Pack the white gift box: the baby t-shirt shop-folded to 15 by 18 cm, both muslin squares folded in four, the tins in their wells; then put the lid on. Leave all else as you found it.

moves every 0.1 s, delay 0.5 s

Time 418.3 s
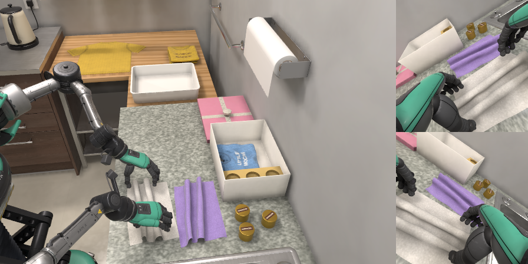C540 R466710390496599516597500525067t515506624i521588625m504588625r487589621l472591609e410640300 L455710430503599484401500485072t515497625i521410626m504410625r488409622l472408608e381649505

R499502500 L500503500e501497499
R499506500500500499500 L500506500
R499509500 L500508500500500499500
R499510500501500499500 L499510500
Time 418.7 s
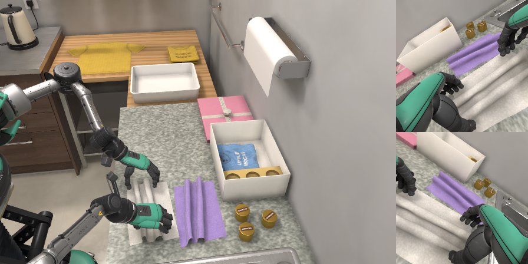C540 R466712390496599516597500525067t515506624i521588625m504588625r487589621l473588610e410641300 L454711430503599484401500485072t515497625i521410626m504410625r488409622l472408608e381650505

R500510500 L499510500500500498500
R500510500500500498500 L499510500
R500509500 L499510500500500499500
R499507500 L500507500
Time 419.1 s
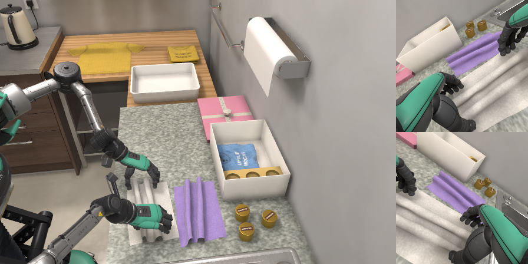C540 R466713390497599516597499525067t515506624i521588625m504588625r487589621l472591609e410641300 L455713430503599484401501485072t515497625i521410626m504410625r488409622l472408608e382649505

R500504500 L500504499
hold
R500502500
hold
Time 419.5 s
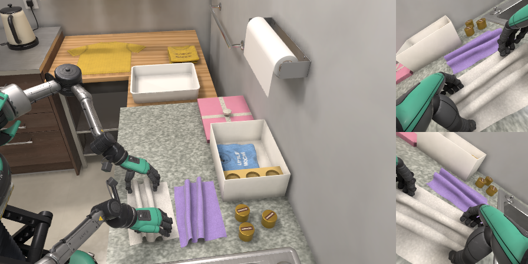C540 R466718390498599517597497525067t515506624i521588625m504588625r487589621l472591609e411644301 L454717430505599484401502485072t515497625i521410626m504410625r488409622l472408608e382652505

Rt500498501i500502500m500502500r500502500l500502499 Lt500503500i500497500m501495501r499496500l500497499
R499502500501501500500t500491500i500508500m500508500r500508500l500506497 L499504500t500510500i500491500m501488501r499491500l500493497
R497502499t500483499i500513500m500513500r500513500l500510495 L498504500t500517498i500487499m501480500r500486500l500491496
R495503499500501500500t501476496i500513500m500516500r500515500l500512494 L498504500500501500500t500519495i500486498m500476498r500489499l500492496
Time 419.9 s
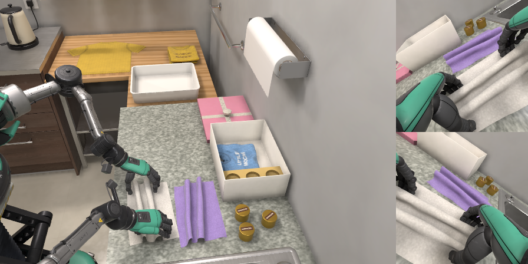C540 R466719390499599517597497525067t515506624i521588625m504588625r487589621l472591609e411645301 L454718430506599484401503485072t515497625i521410626m504410625r488409622l472408608e382652505

R496503499t501477494i500512498m500513499r500513499l500510495 L499504500t500515495m500478497r500491499l500495497
R497502499500501500500t500485494m500509499 L499503500500501501500t500508497m499486497l500495497
R497501499500502500500t500499499m500506498 Lm499494498
R496501499t499506502 L498501500500501501500t500497501m499507501r500499500
R496500499500501501500t500508503 Lt500494502m500511502
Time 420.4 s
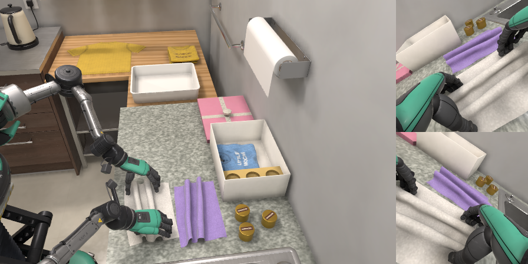C540 R466719390499598517597497525081t515500625i521596626m504596625r487596622l472596606e411645300 L454718430506598484401504485090t515507624i521401625m505403625r487400622l472401605e382652505

R496500499500501501500t500505502m500499500 L498501499
R496500500500501500500t500504501m500498501 L498501499499501501500t500495502m500507502r500501500
R496500500500501500500 L498502500m500507502
R497501499 L498502500500501501500t500497501
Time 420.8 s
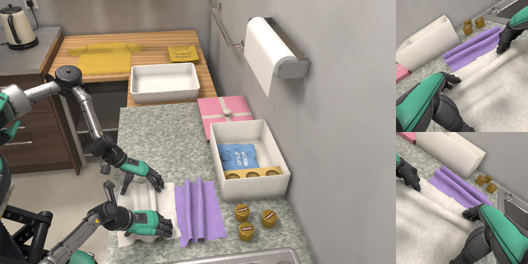C540 R464720389500599517597496523096t515477619i521606624m504609624r487609621l472606601e410646300 L454719430506599484401504486096t515521620i521392623m504380622r487391621l473396602e381653505

R498501499500501500500 Lt500497501m500507502
Rm499498500 Lm500507501
Lm500507501
Rm499497501 Lm499507501
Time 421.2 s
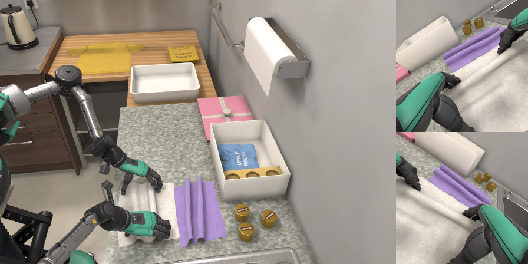C540 R462720389499599517598497521096t515485622i521606624m504610623r487609621l472606601e410646299 L453719430506599484401503487096t515516621i521392623m504387623r487391621l472395602e381653505

Lm499506501
R499501500t500493497i500509495m500504497r500506496l500506496 L498503500t499504496i500495496m499500498r500495497l499494496
R497503500t500487493i500511493m500509493r500508495l500510492 L497504500t499511493i500489493m499494495r500491494l500492494
R496503499500501501500t499485491i500511493m500512491r500509494e500498500 L497505500500501501500t498514491m499491493r500491494
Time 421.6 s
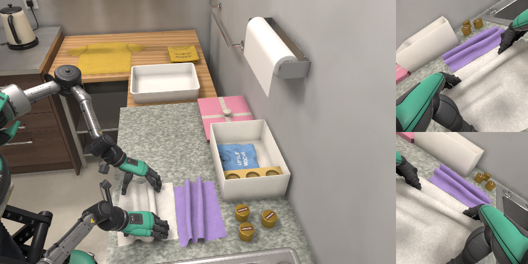C540 R461720389500599517598497520096t515487622i521606624m504610624r487609621l472606601e410646299 L453719430506599484401504488096t516514622i521392623m504390624r488391621l472395602e381653505

R496502499t497489491i500507494m500508495r500506496 L497504500t496511493m499490494r500493496l500495496
R496501500t499497497i500504497m500503499 L498502500t500503498m500492496
R495502499500501500500t501503501i500501499 L498501500t502499501m500495498l499496496
R496502499t502505504m500499501 L498500500500501500500t503496502i500504502m501498500r500504503l500501501
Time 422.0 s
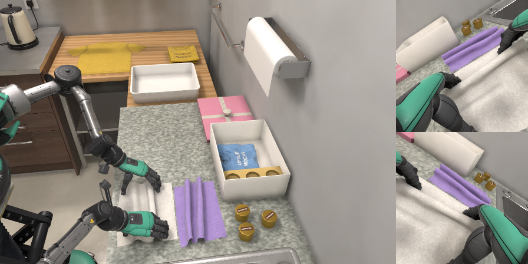C540 R461720389500599517598497520096t515483621i521609623m504611622r487612619l472609599e410646299 L453719430505599484401504488096t515515621i521390622m504391622r487389619l472392600e381653506

L499500500t501490505i500508504m501503502r500506504l500503502
Rt500500499i500499501r500499501l499501499 Lt501484507i500511505m500506503l500503502
Rt500508504i500494503m500496502r500493504l499497503 Lt500489505i500507503m500505502r500505503l500502502
Rt500514506i500490505m500494503r500493505 Lt500494503i500502501r500504502l500502501
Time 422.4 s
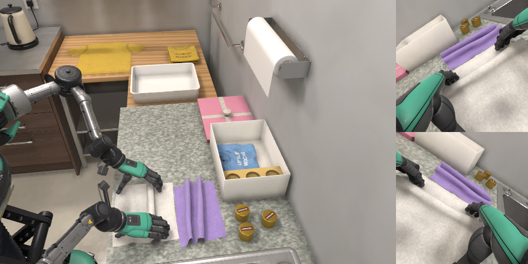C540 R459721388499598517598498519096t514470612i521619616m504620616r487619614l473613596e409646298 L452721430505599484401503489096t513527614i521381616m503380616r487380614l472386595e380653506

Rt500510504i500493503r500494504l500497502 Lt499498501i500498500m500500501r500504502l500502502
Rt500505502i500498501l500498502 Lt499500499
Rt499501501m500499501r500496502l500498501 Lt498500500m500500501r500504502l500502501
R499504499t499497499i500504498m500503499r500501499l499502499 L499505500t498503499i500496498m500498499r500500499l499498499
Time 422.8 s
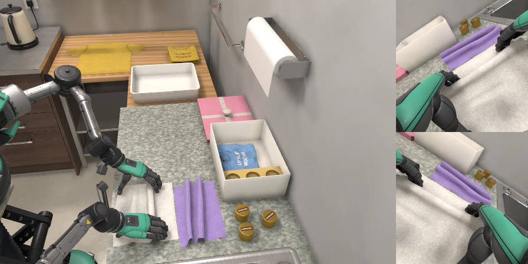C540 R458722388499598517598498518096t516476615i521618617m504619617r487619614l473613596e409646298 L451720430504599484401503490096t516520618i521390621m504383618r488384617l472389597e380653506

R497506499t499490495i500512493m500510494r500508494l498510491 L498506499t499510495i500488492m500491494r500492494l498490491
R495507499499501500500t502484489i500517488m500515489r500512491l498516486 L497508499499500501500t502516489i500484488m500487490r500489491l498485487
R495507499t500486490i500515489r500515488 L497508500t499512490i500485488m500489491r500485488
R496506500t497492490m500507494r500512489 L497506500t498508490r499488489l499492491
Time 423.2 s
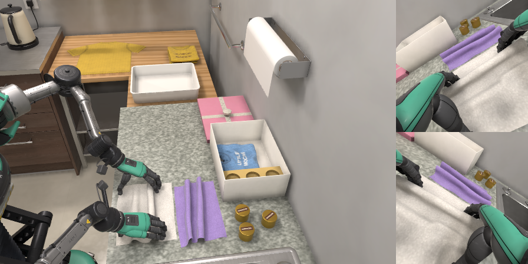C540 R458721388499598517598497518096t516482618i521610620m504614620r487614618l472609599e409646298 L451720430505599484401503490096t516519618i521389621m504384619r488386618l472391599e380653506

R496504499501501500500t497497495r500506494l499504495 L497504499t498502496r499491491
R497502499t498499498l499504495 Lr500497497
Rr500500501l499503496 Lt500500501r500501501
Rt500500501 Lr500502503
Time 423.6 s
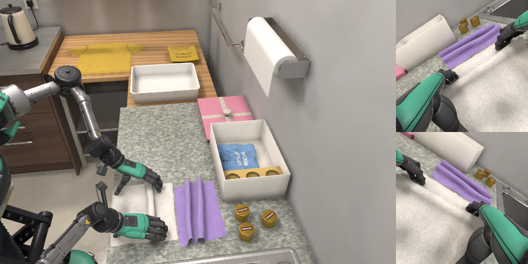C540 R457723388499599516598498518096t517468611i521624611m504626612r487623611l471618591e409646298 L450722430504599484401502490096t517533611i521376612m504374612r488377611l470380590e380654506

hold
Rt500501501r500499500 Lt501500500
R499496500 L500497500
R499491500 L500492500m500500501e500493500
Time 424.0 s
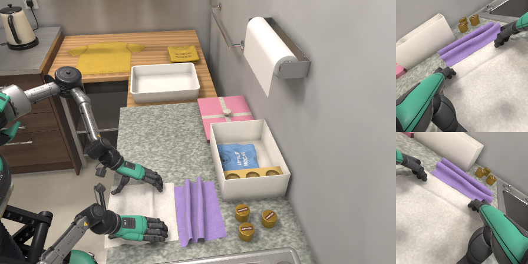C540 R456724388499599517599498517096t515463605i521630607m504631608r487631603l470623586e409648298 L450723430504599483401503490096t515537605i521370607m504369608r487367601l469375583e380655506

R500491500 L500492500
hold
L500499500
hold
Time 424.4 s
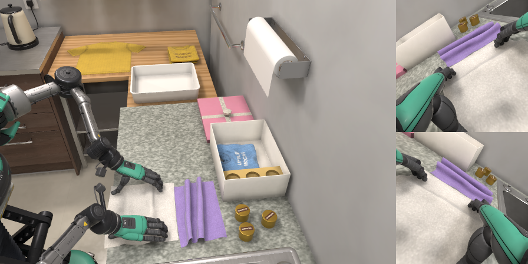C540 R455724388499599517599498517096t515463606i521630607m504631608r487631604l470623586e409648298 L450723430504599483401502490096t515537606i521370607m504369608r487369604l469375583e380655506

hold
hold
R500499500t500504504i500495504m500495504r500496504l502495505 Lt499496504i500505504m500506504r500505504l501503504
R500498500t500510509i500490509m500490509r500490509l502490510 L500499500t499489509i500510509m500511509r500510509l502508509
R500497500t500512510i500488510m500488510r500489509l501488511 L500497500t500488510i500512510m500513510r500512510l502509510
